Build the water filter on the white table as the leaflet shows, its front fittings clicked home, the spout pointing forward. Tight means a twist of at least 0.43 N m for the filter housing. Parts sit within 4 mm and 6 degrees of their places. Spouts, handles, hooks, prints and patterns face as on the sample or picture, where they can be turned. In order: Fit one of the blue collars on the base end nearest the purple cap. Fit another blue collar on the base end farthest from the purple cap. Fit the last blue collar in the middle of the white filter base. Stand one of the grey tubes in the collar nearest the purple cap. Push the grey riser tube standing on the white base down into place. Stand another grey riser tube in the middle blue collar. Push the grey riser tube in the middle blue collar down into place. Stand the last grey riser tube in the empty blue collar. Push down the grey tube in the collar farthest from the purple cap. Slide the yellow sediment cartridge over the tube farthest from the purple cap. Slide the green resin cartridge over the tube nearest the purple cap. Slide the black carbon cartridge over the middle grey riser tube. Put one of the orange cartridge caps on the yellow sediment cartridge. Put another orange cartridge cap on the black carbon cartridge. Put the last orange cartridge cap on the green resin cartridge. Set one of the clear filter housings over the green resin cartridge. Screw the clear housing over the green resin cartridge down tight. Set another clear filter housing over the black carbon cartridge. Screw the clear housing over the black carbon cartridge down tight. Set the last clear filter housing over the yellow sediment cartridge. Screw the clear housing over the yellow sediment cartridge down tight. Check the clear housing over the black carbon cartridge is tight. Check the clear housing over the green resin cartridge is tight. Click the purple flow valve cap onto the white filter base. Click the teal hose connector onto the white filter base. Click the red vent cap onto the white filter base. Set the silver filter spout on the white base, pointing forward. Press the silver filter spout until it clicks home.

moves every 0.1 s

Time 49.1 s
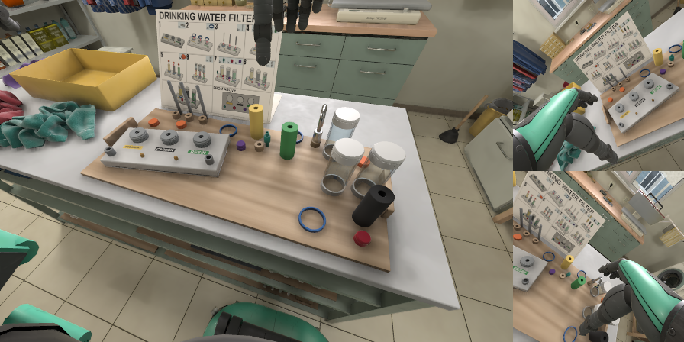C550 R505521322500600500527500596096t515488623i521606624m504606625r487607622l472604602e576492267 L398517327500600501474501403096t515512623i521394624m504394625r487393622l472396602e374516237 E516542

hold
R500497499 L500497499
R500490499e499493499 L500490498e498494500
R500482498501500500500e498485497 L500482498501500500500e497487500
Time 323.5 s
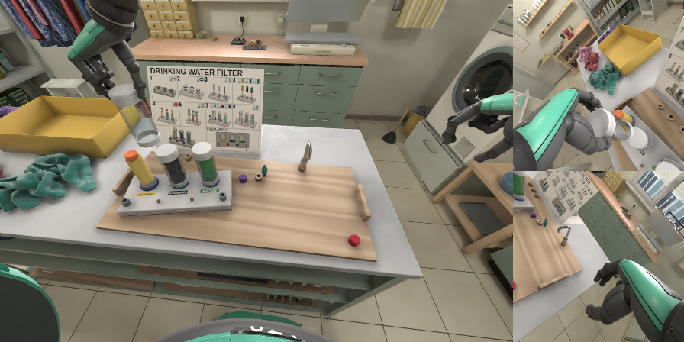C547 R607568326500600500461500592044t515517624i524576625m507576626r490540566l479539560e628533223 L426548351501600499600499492050t515487624i524423625m506422625r490457556l478459551e398502284 E507545

L457506504500481500500e491508496
L463512503500482500500e493508498
L470518502500484501500
L481519502500487501500
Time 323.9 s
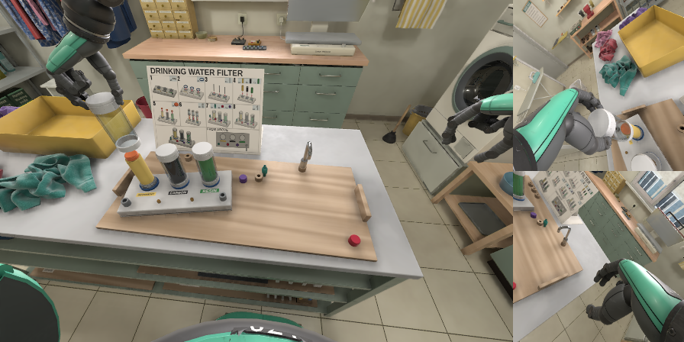C547 R607568326500600500461500592044t515517624i524576625m507576626r490540566l479539560e628533223 L411554352501600498599499517050t515487624i524423625m506422625r490457556l478459551e395506283 E507545

L491517501500491500500
L498510500500495500500
hold
hold
hold
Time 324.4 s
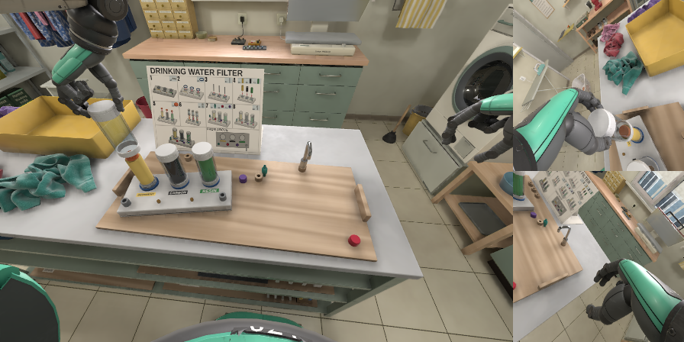C547 R607568326500600500461500592044t515517624i524576625m507576626r490540566l479539560e628533223 L410558352501600498597499524050t515487624i524423625m506422625r490457556l478459551e395508284 E507545

L499502498
L499505497
L499507498
L500506499
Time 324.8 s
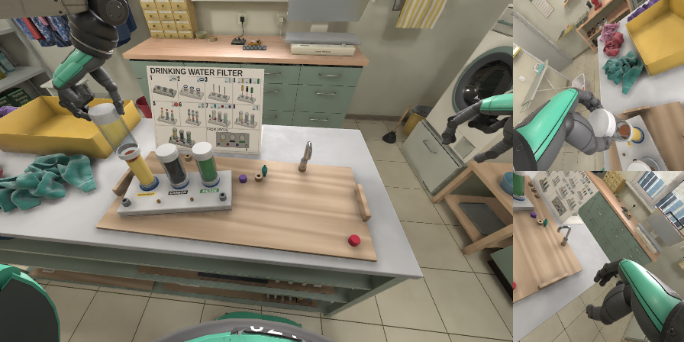C547 R607568326500600500461500592044t515517624i524576625m507576626r490540566l479539560e628533223 L409560352501600499597499524050t515487624i524423625m506422625r490457556l478459551e394509284 E507545

L500506499
L500506499
L500506500
L500506500
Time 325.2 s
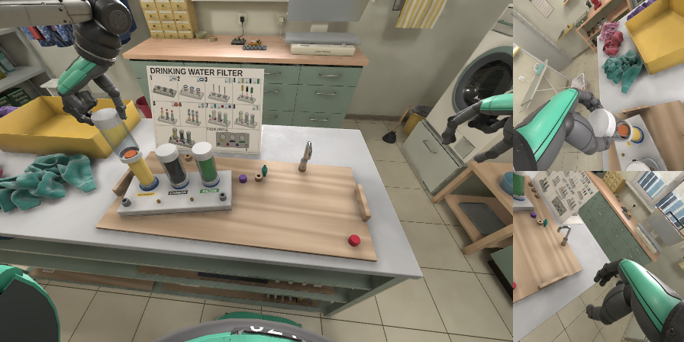C547 R607568326500600500461500592044t515517624i524576625m507576626r490540566l479539560e628533223 L409563352501600498597499524050t515487624i524423625m506422625r490457556l478459551e393510284 E507545

L500506500
L500506500
hold
hold
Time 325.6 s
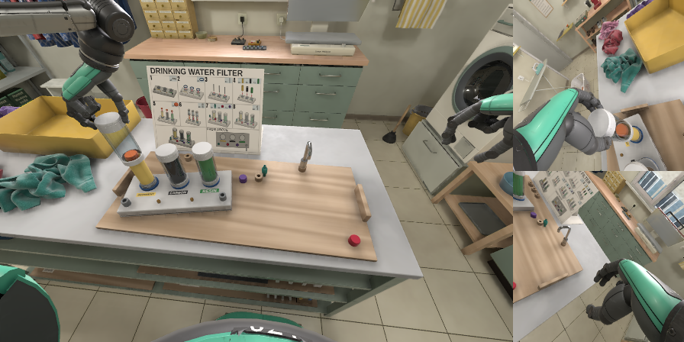C547 R607568326500600500461500592044t515517624i524576625m507576626r490540566l479539560e628533223 L409565352501600498597499524050t515487624i524423625m506422625r490457556l478459551e393511284 E507545

hold
L500507499501494500500
L501515499501488500500
L501520500500484501500t501477496i498512498m501511497e509503510
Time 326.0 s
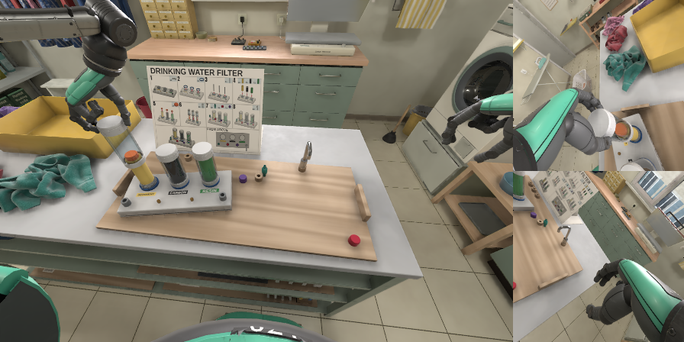C547 R607568326500600500461500592044t515517624i524576625m507576626r490540566l479539560e628533223 L410568352501600499595499532050t515487624i524423625m506422625r490457556l478459551e394512286 E507545

L501520500500483501500
L501521499501483500500
L501520499501483500500
L500521499501483500500
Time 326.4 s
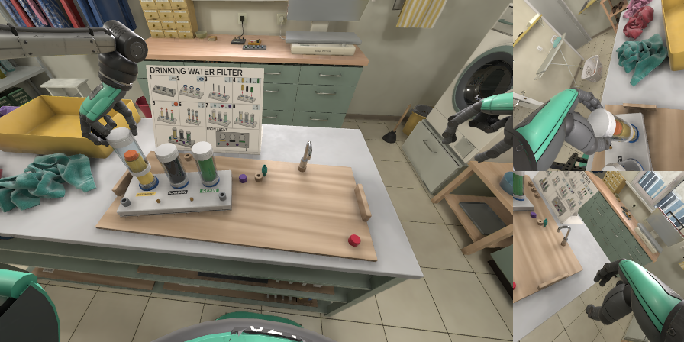C547 R607568326500600500461500592044t515517624i524576625m507576626r490540566l479539560e627533223 L410577351500600500583500555050t514488624i524423625m507422625r490457556l478459551e397515290 E507545

L500521499501483500500
L500518500500485500500
L501514500500488500500
L501511499500493500500
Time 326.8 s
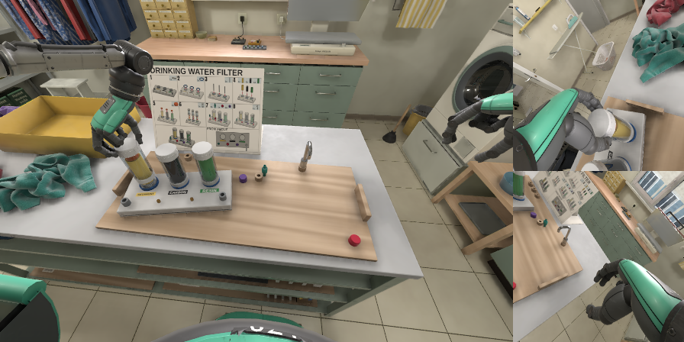C547 R607568326500600500461500592044t515517624i524576625m507576626r490540566l479539560e628533223 L410586351500600501569499573050t514488624i524423625m507422625r490457556l478459551e400519293 E507545

L500509499
L499508500
L500507500501504500500
L500505500500520500500e496495496
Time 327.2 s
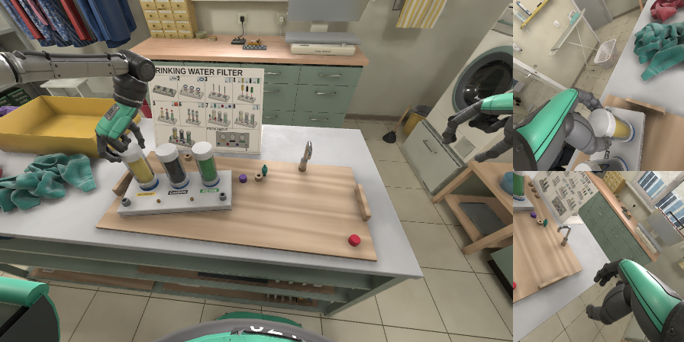C547 R607568326500600500461500592044t515517624i524576625m507576626r490540566l479539560e628533223 L410590351499600501569499573050t516487624i524423626m507422625r490457556l478459551e400521294 E507545

L502502499500537500500e488492488
L502501499500545500500
L502502498500544500500t499483498i499510499m499509498e480497480
L502502498499528500500t499494500i500503500m500503500
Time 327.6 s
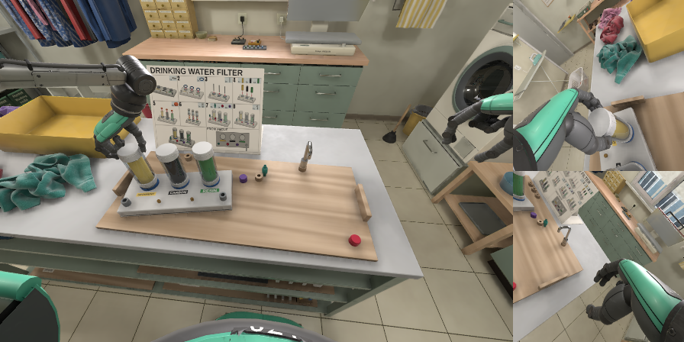C547 R607568326500600500461500592044t515517624i524576625m507576626r490540566l479539560e628533223 L410590352500600502597500523050t517487624i524422626m507421625r490457556l478459551e393518287 E507545

L502502498499511500500t499501500i500499500m500499500
Lt499502500
Li499499500m500499500
Lt499503500i499499500m500498500
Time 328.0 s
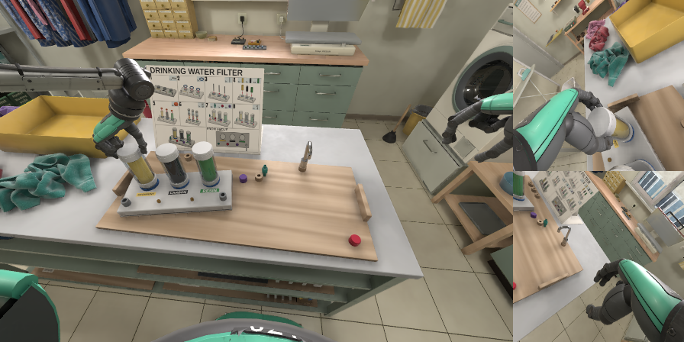C547 R607568326500600500461500592044t515517624i524576625m507576626r490540566l479539560e628533223 L410590351500600501599500513055t517489625i524419626m507419625r490457556l478459551e392518286 E507545

Lt499505500i499494500m500495500r500501501l500501501
Lt499504500i500494500m500494500r500501502l501502503
Lm499496500r500502506l501502505
Lt499500500i500499500m499499500r500501504
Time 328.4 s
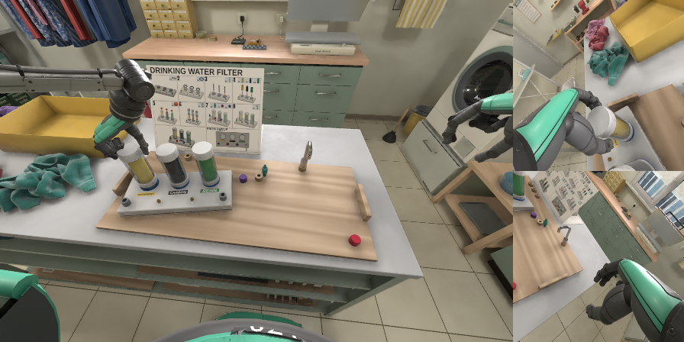C547 R607568326500600500461500592044t515517624i524576625m507576626r490540566l479539560e628533223 L410590351500600501599500513065t516493625i524413626m507413625r490459558l479461554e392518286 E507545

L500499500500497500500
L499499501500481500500r500502503l500500502
L499498501500463500500r500502503e519501519
L500498501500455500500r500501503l500500502
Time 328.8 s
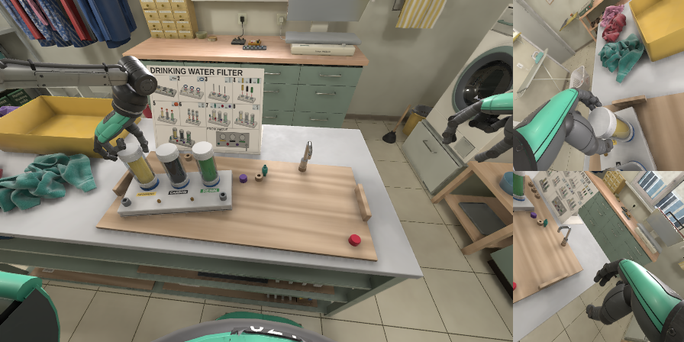C547 R607568326500600500461500592044t515517624i524576625m507576626r490540566l479539560e628533223 L410590352500600501592500540064t515493625i523413626m506414625r490461563l478461557e396518290 E507545

L500498501500457500500r500500502
L500499500500473500500l501500502
Lr500499502
hold
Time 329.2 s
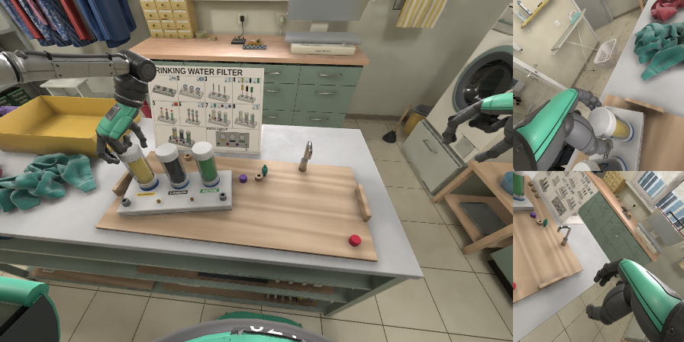C547 R607568326500600500461500592044t515517624i524576625m507576626r490540566l479539560e628533222 L410589351500600501567500574064t515493625i523413626m506414625r490460565l479461559e400520294 E507545

L499500500t500498500i500501500m500503500
Lt500496500i500504500m500505500
Lt500496500m500505500
Lt500496500i500504500m500505500
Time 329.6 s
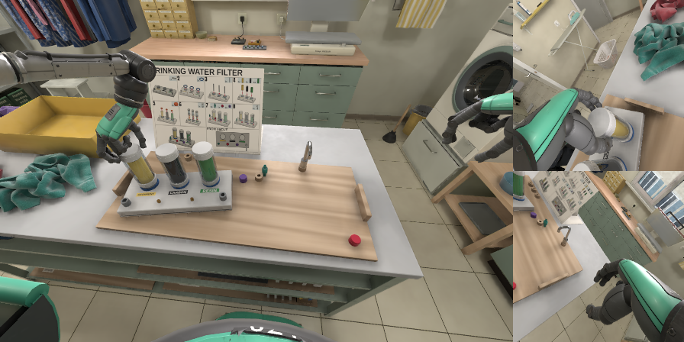C547 R607568326500600500461500592044t515517624i524576625m507576626r490540566l479539560e628533223 L410590352500600501568500574058t515490625i523416626m506418625r490460566l479461559e400520294 E507545

Lt500496500i500504500m500505500
Lt500496500i500504500m501500500
Lt500501500i500505500m500499500
Lt500497500i500501500m500502500
Lt500488499i500505499m500508499r500500498l500500498
Lt501479497i499509499m500511498r500500497
Lt501478496i499511498m500511497l501500497
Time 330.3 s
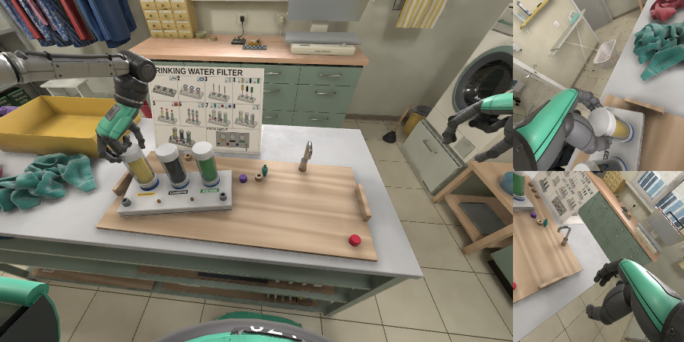C547 R607568326500600500461500592044t515517624i524576625m507576626r490540566l479539560e628533223 L410590352500600501568500573052t515486625i524420625m506420625r490460564l479461558e400520294 E507545

Lt501477496i499512498m500512497r500500497
Lm500513497r500500497l501499497
Lt502478496
Lr500500497l500500498
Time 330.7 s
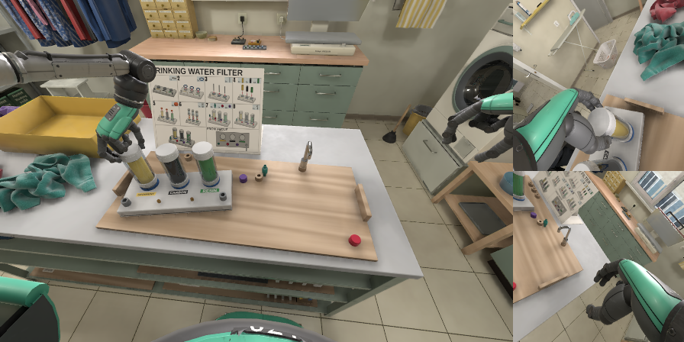C547 R607568326500600500461500592044t515517624i524576625m507576626r490540566l479539560e628533223 L410590352500600501568499573051t515486624i524421625m506420625r490460561l479460555e400521294 E507545

L500499500500503500500l500500498
L500499500500519500500r500499497l500500498
L500500500500536500500e487492487
L500500500500544500500r500499498l500499498
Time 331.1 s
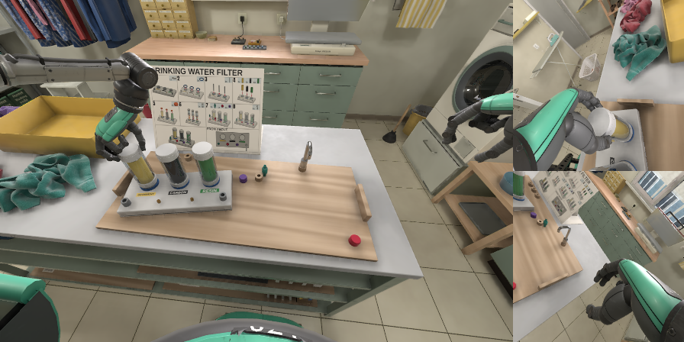C547 R607568326500600500461500592044t515517624i524576625m507576626r490540566l479539560e627533223 L410590352500600501589500545051t516486624i524421625m506420625r490459558l479460553e397519291 E507545

L501500500500543500500t501483497i499509499m500509498l500499499
L501500500500527500500t500494500i500503500m500503500r500500501l500500501e488497487
Lt499500500i500499500m500499500
L500500500500501500500t499501500i500499500m500498500l500501501
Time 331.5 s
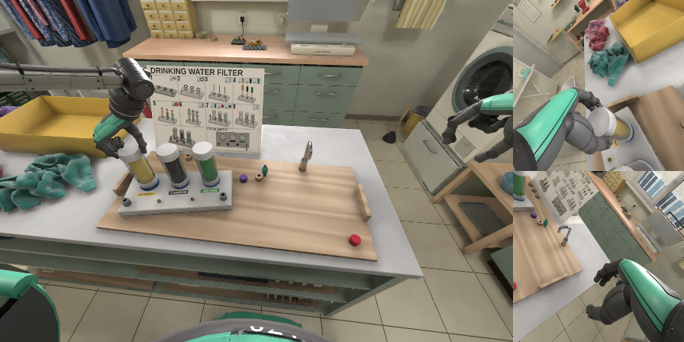C547 R607568326500600500461500592044t515517624i524576625m507576626r490540566l479539560e628533223 L410590352500600501599500514053t517488625i524419625m506419625r490459558l478460553e392518286 E507545

Lt499501500i500498500m500498500
Lt499502500i500498500m500498500
Lt499506500i500495500m500495500r500501501l501500501
L500500500t499505500m500495500r500500502l501501502
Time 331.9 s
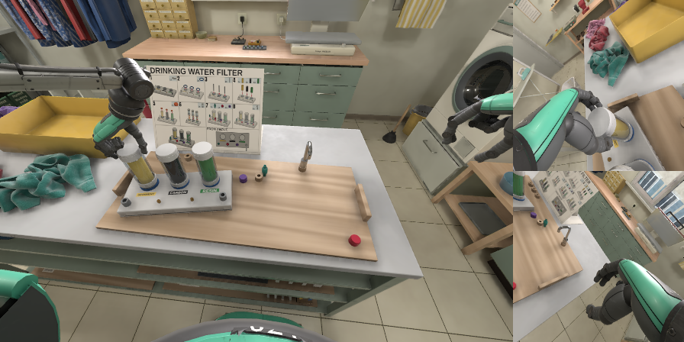C547 R607568326500600500461500592044t515517624i524576625m507576626r490540566l479539560e628533223 L410590352500600501599500514061t516491625i524415625m506415625r490460559l479460553e392518286 E507545

Lm500497500r500500502l501502503
Lt500501500r499499504
L500499500500497500500l500500502
L499499500500481500500r500499503l500500502
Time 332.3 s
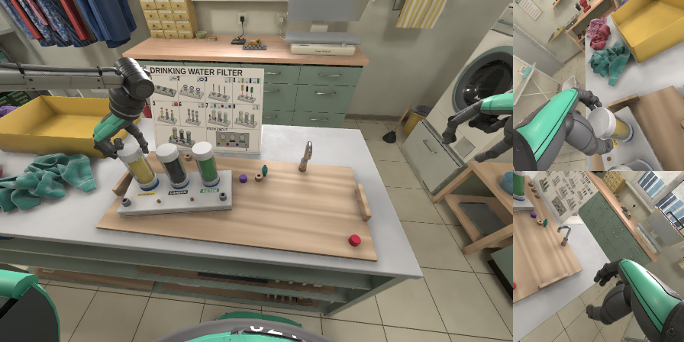C547 R607568326500600500461500592044t515517624i524576625m507576626r490540566l479539560e628533223 L410590352500600501598500519065t515493625i524414625m506414625r490459563l479462557e392518286 E507545

L499499500500464500500r500500502
L500500500500457500500r500500502l500500502e520504520
L501500500500458500500t500499500
L500500500500474500500r500501501
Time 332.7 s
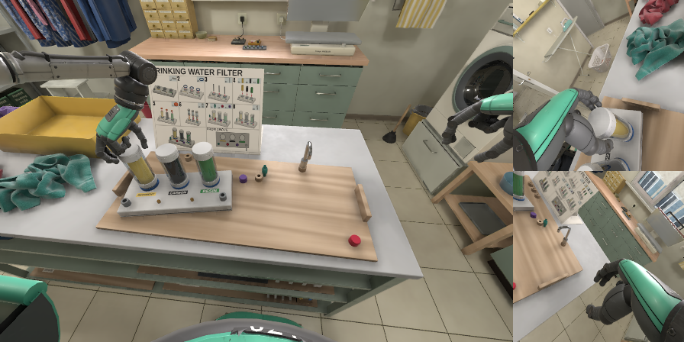C547 R607568326500600500461500592044t515517624i524576625m507576626r490540566l479539560e627533222 L410590352500600501571499571065t515493625i524414625m506414625r490459565l478462559e399520293 E507545

L500500499500491500500r500501501l500499501
L500499499
Lt500498500i500503500m500503500
Lt500496500i500505500m500505500
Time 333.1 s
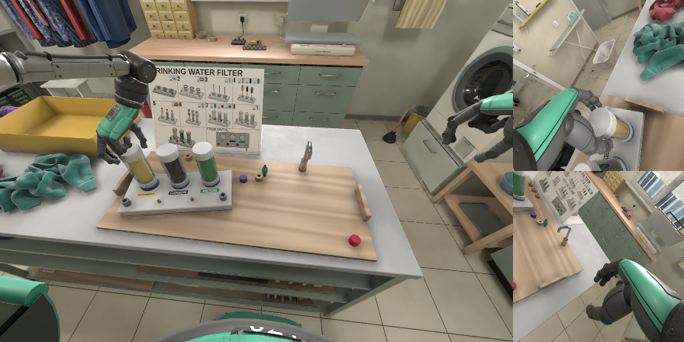C547 R607568326500600500461500592044t515517624i524576625m507576626r490540566l479539560e628533223 L410590352500600501568499573062t515492625i524415625m506415625r490460566l478461560e400520294 E507545

Li500505500m500505500
Lt500496500i500505500m500505500
Lt500496500i500505500m500505500
Lt499496500i499505500m501500500
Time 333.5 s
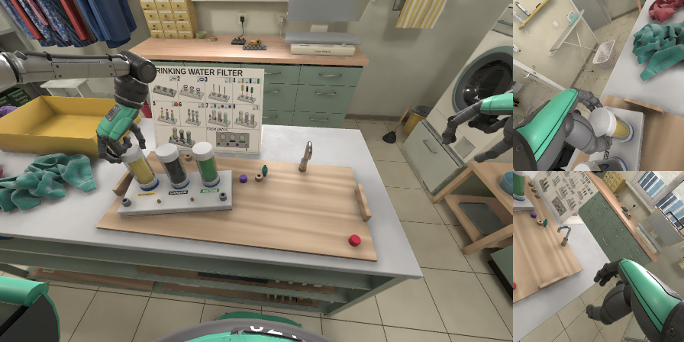C547 R607568326500600500461500592044t515517624i524576625m507576626r490540566l479539560e628533223 L410590352500600501569499573054t516488625i524420625m506419626r490460566l478461560e400520294 E507545

Lt499500500i499500500m500501500
Lt500492499i499503500m500504499r500500499l501500499
Lt501483498i499508499m500509498r500500497l501500497
Lt502478496i499511498m500512497
Lt501480497r500500497
Lt501478496i499513498m500513497r500500497l501499498
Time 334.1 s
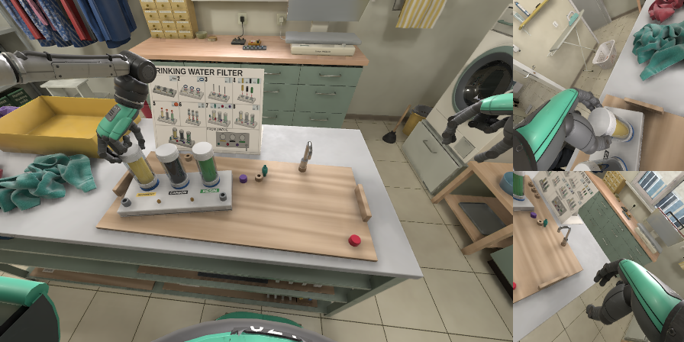C547 R607568326500600500461500592044t515517624i524576625m507576626r490540566l479539560e628533223 L410590352500600501569499573051t515486624i524421625m506420625r490460562l479461556e400520294 E507545

Ll501499498
Lr500500497l501499498
Lr500500497l500500498
L500499500500503500500
L500500500500519500500r500499497l500500498
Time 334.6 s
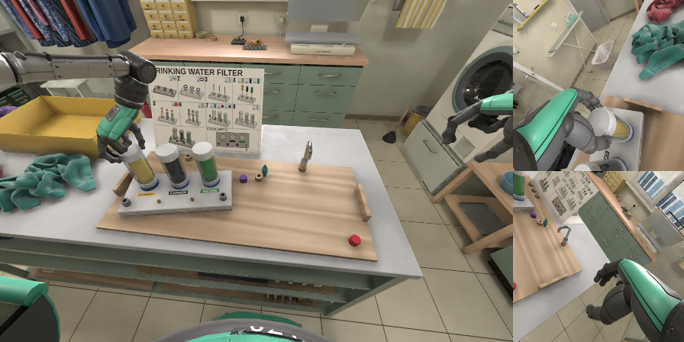C547 R607568326500600500461500592044t515517624i524576625m507576626r490540566l479539560e628533223 L410590352500600501572499569050t516486624i524421625m506420625r490460559l479460553e400520294 E507545

L500500500500536500500
L500500500500544500500e483493483
L500500500500543500500t501484497i499509499m500509498l500499499
L501500500500527501500t500494500i500503500m500503500l500499500
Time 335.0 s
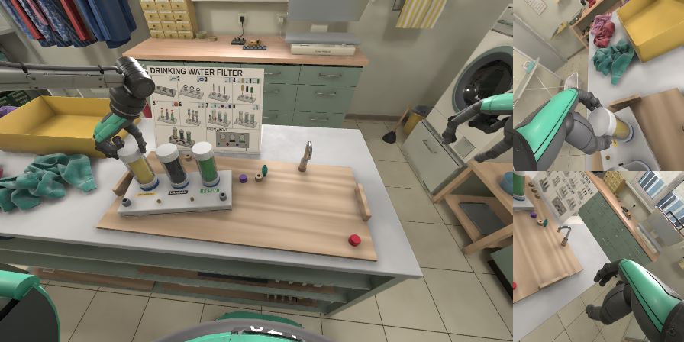C547 R607568326500600500461500592044t515517624i524576625m507576626r490540566l479539560e628533223 L410590352500600501599500516051t516486624i524421625m506420625r490459557l479459552e393518287 E507545

L501500500500510501500t500501500i500499500m500499500r500500501l500500501
Li500499500m500499500
Lt499501500i500498500m500498500
Lt499502500i500498500m500498500
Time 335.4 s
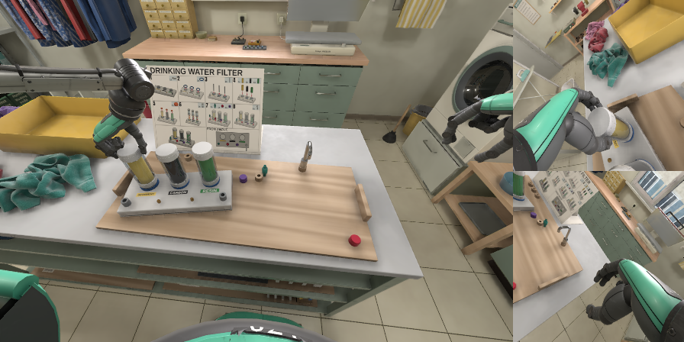C547 R607568326500600500461500592044t515517624i524576625m507576626r490540566l479539560e627533223 L410590352499600501599500512055t516488624i524418625m506418625r490459558l478460553e392518285 E507545

Lt499506500i500495500m500495500r500501501l500501501
Lt500505500m500495500r500501504l500501503
Lt500503500m500497500l500501504
Lr500501503
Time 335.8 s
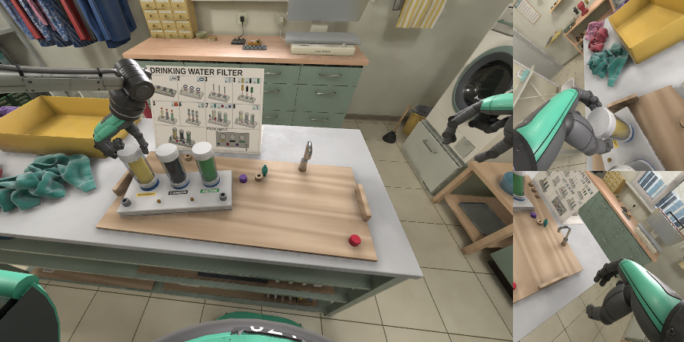C547 R607568326500600500461500592044t515517624i524576625m507576626r490540566l479539560e628533223 L410590352499600501599500512064t515493624i524414625m506413625r490460562l478461556e392518286 E507545

L500499500500497500500m500501500r500500502l501500504
L499499500500481500500r500500502l501500502
L499500500500463499500r500500502e518501518
L500500500500455499500r500500502l500500501
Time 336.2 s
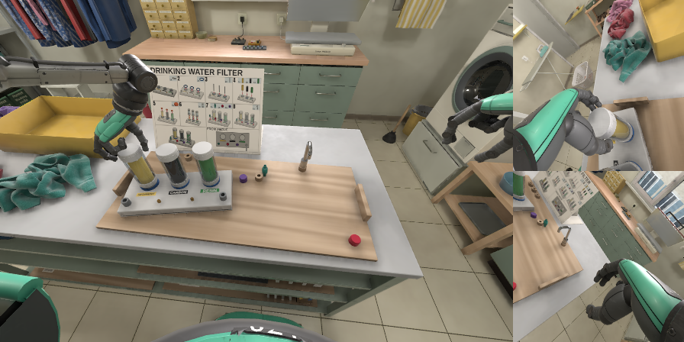C547 R607568326500600500461500592044t515517624i524576625m507576626r490540566l479539560e628533223 L410590352500600501588499547064t515493624i524414625m506414625r491461564l479461559e396518290 E507545

L500499500500457500500
L500499500499474500500
L500500500500491500500r500499501
hold
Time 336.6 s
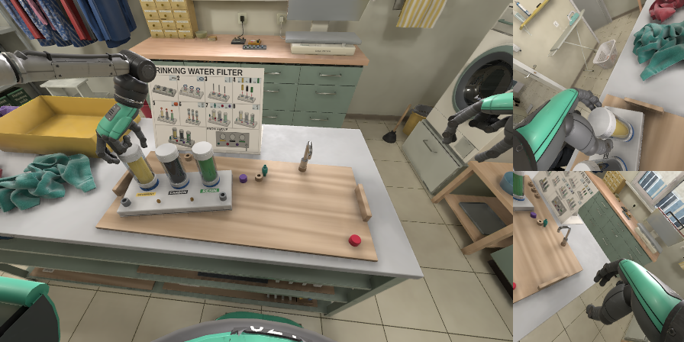C547 R607568326500600500461500592044t515517624i524576625m507576626r490540566l479539560e628533223 L410590352500600501568499573064t515493624i524414625m506414625r491460565l479461559e400521294 E507545

Lt500497500i500503500m500503500
Lt500495500i500506500m500505500
Lm500505500
Lt500496500i500505500m500505500
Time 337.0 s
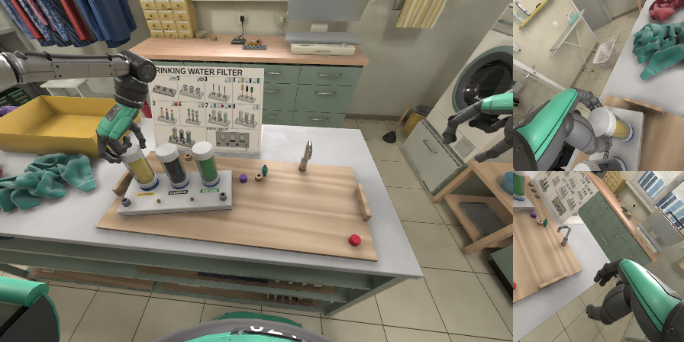C547 R607568326500600500461500592044t515517624i524576625m507576626r490540566l479539560e628533223 L410590352500600501568499573054t515488624i524419625m506419626r491460566l479461559e400521294 E507545

Lt500496500i500501500m500505500
Lt500496500m500500499
Lt500493500i499504500m500503499
Lt500485498i499508499m500507498r499500497l500500497
Lt501479497i499512499m500512498l501500497
Lr500500497
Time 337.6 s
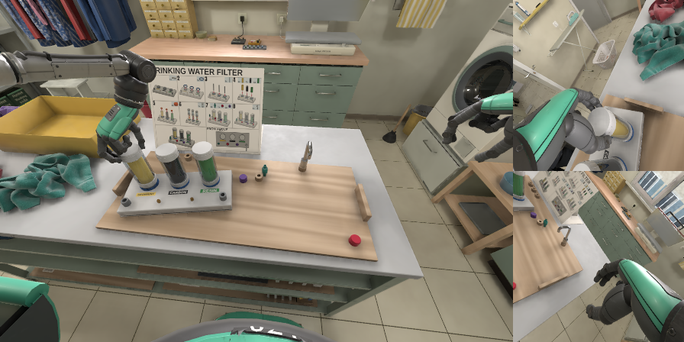C547 R607568326500600500461500592044t515517624i524576625m507576626r490540566l479539560e628533223 L410590352500600501568499573051t515486625i524420625m506420625r490460563l479461557e400521294 E507545

Lt501478496i499513498m500513497r500500497l501499497
hold
Lr500500497
L500499500500503500500i499511499m500512498r500499497l500500498
L500499500500519500500
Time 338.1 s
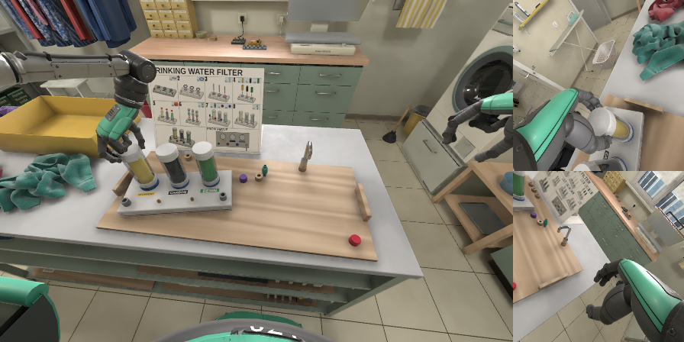C547 R607568326500600500461500592044t515517624i524576625m507576626r490540566l479539560e628533223 L410590352500600501570499572051t516486625i524421625m506420625r490460560l479460554e400520294 E507545

L500500500500537500500e488491488
L500500500500545500500r500499498l500499498
L500500499500543500500t501483497i499509499m500509498
L500500500500526500500t500494500i500503500m500503500r500500499l501500500
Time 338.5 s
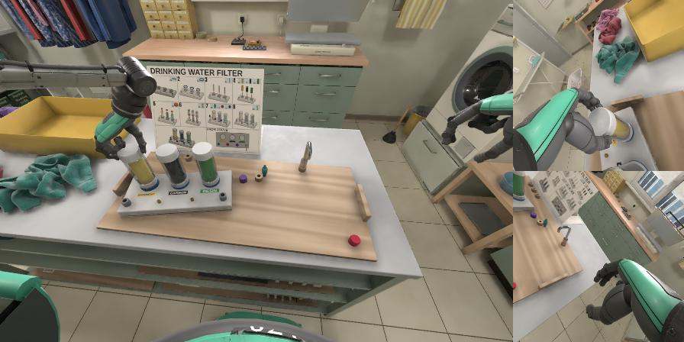C547 R607568326500600500461500592044t515517624i524576625m507576626r490540566l479539560e627533223 L410590352500600501598500520051t516486625i524421625m506420626r490459557l478459552e393518287 E507545

L500500500500509500500t499500500i500499500m500499500r500501501l500501501
Lt499501500i500499500m500498500
Lt499501500i500498500m500498500r500500501
Lt500502500i500498500m500498500
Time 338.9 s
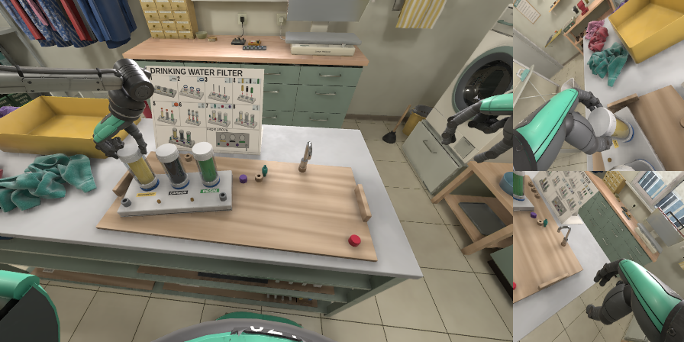C547 R607568326500600500461500592044t515517624i524576625m507576626r490540566l479539560e627533223 L410590352500600501599500513055t516488625i524418626m506418626r490459558l478460553e392518285 E507545

Lt500505500i500494500m500495500r500500502l501500501
Li500495500r500500504l500500503
Lt499503500i500497500l500500503
Lm500499500r500500504
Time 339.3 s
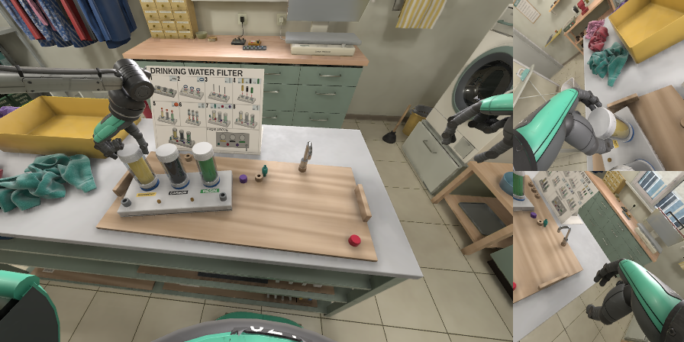C547 R607568326500600500461500592044t515517624i524576625m507576626r490540566l479539560e628533223 L410590352500600501599500513064t515493625i524414626m506413626r490459562l478460556e392518286 E507545

L500500500500497500500r500500504l500500502
L500500500500481500500r500500502e511499511
L500499500500464500500r500500502l500500502
L500499501500456500500
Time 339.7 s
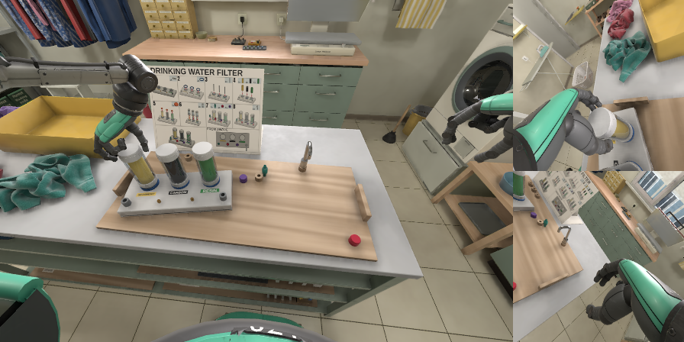C547 R607568326500600500461500592044t515517624i524576625m507576626r490540566l479539560e628533223 L410590352500600501588499547065t515493625i524414626m506413626r491460565l478460558e396518290 E507545

L500499501500457500500l501501502e518507518
L500500500500473500500
L500499499500491500500
hold
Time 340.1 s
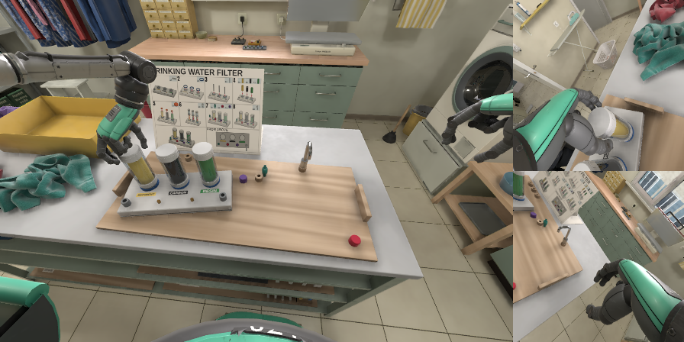C547 R607568326500600500461500592044t515517624i524576625m507576626r490540566l479539560e628533223 L410590352500600501568500573065t515493625i524414626m506413626r491460566l479461559e400521294 E507545

Lt500498500i500502500m500503500
Lt500496500i500504500m500505500
Li500504500m500505500
Lt500497500i500505500m500505500
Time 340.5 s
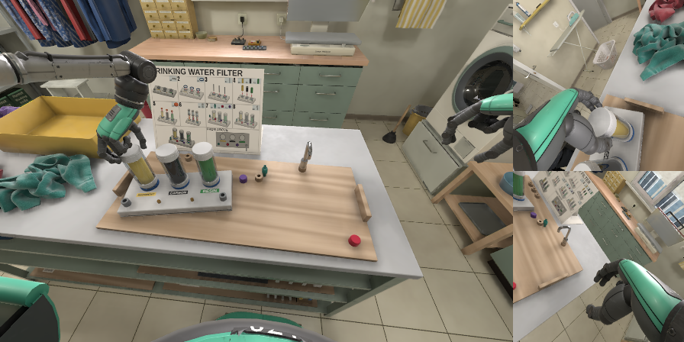C547 R607568326500600500461500592044t515517624i524576625m507576626r490540566l479539560e628533223 L410590352499600501569500573056t515489625i524418626m506418626r491460566l479461559e400520294 E507545

Lt500497500i500505500m500506500
Lt500497500i500505500m500501500
L500500500t500496500i499500500
Li499502500m500503499
Lt501488498i499506499m500508498r499500498l500499498
Lt501480497i499511499m500512497r500500497
Lt501480496i499512498m500512497l501500497
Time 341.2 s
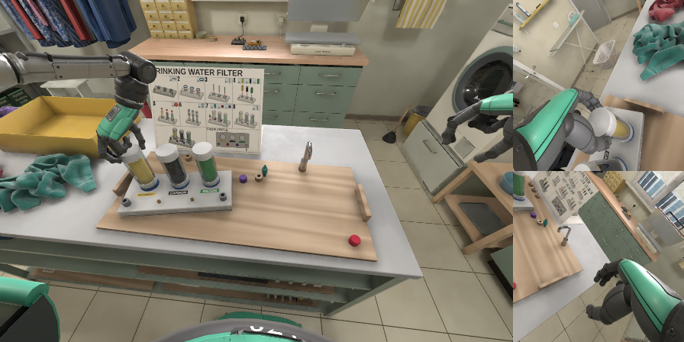C547 R607568326500600500461500592044t515517624i524576625m507576626r490540566l479539560e628533223 L410590352500600501569500573051t515486624i523420625m506421625r490460564l479460557e400521294 E507545

Lt501478496i499513498m500513497r500500497l501500498
Lr500500497l501500498
Ll500500498
Lr500500497l500500498
L500499501500503500500
L500500500500519500500r500499497l500499498
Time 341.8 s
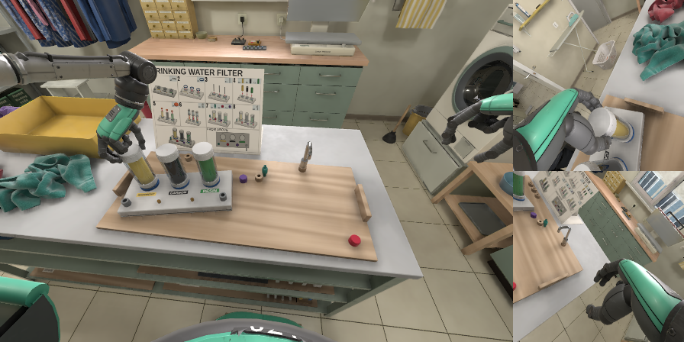C547 R607568326500600500461500592044t515517624i524576625m507576626r490540566l479539560e628533223 L410590352499600501570500572051t515486624i523421625m506421625r491460559l479460554e400521294 E507545

L500500500500536500500
L500500500500545500500e482493482
L501500500500543500500t501483498i500509499m500510498l500500499
L501500500500527500500t500494500i500503500m500503500l500501500
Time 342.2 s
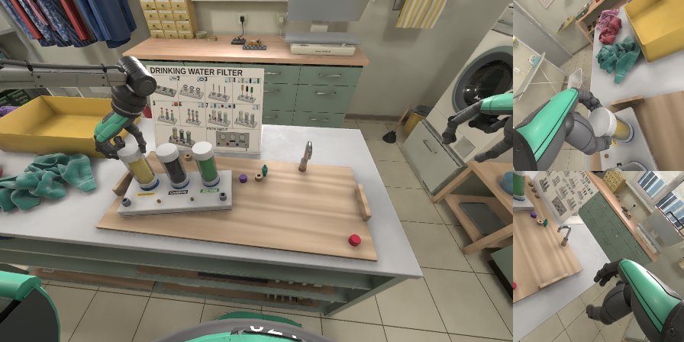C547 R607568326500600500461500592044t515517624i524576625m507576626r490540566l479539560e628533223 L410590352500600501598500521051t515487624i524421625m506421625r491459558l479459552e393518287 E507545

Lt500501500i500499500m500499500r500500501l500500501
Lt499501500m500499500
Lt500502500i500498500m500498500
Lt500502500i500498500m500498500
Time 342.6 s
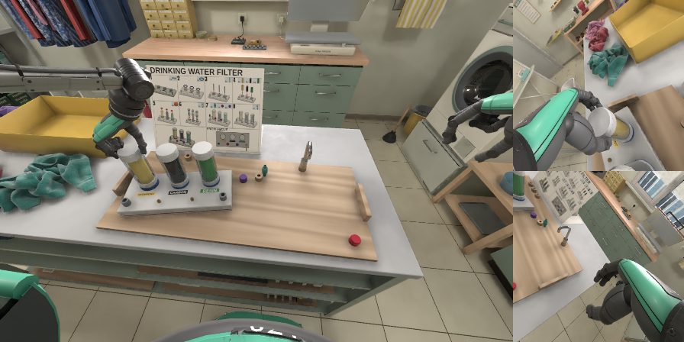C547 R607568326500600500461500592044t515517624i524576625m507576626r490540566l479539560e627533223 L410590352500600501599500513055t515488624i524418625m506419625r491459559l478460553e392518286 E507545

Lt500505500i500495500m500495500r500501501l500500501
Lt500504500i500495500m500494500r500501504l501501502
Li500497500m500496500l501502503
Lm500499500r500500504l501502503
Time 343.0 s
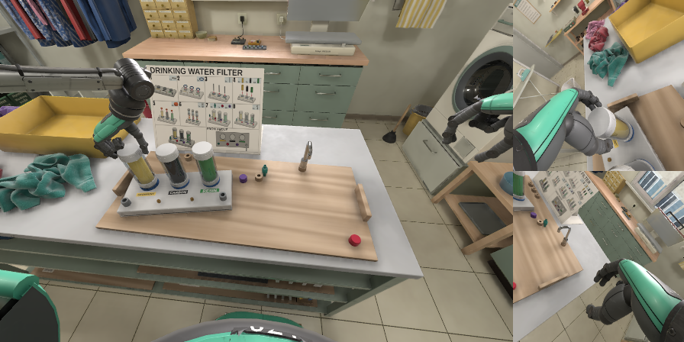C547 R607568326500600500461500592044t515517624i524576625m507576626r490540566l479539560e628533223 L410590352500600501599500513064t515493624i524413625m506413626r491460562l479461555e392518286 E507545

L500500500500497500500r499499503
L499499500500481500500r499500502l500500502e510499510
L499499500500464500500r500500502
L500500501500456500500r500500502
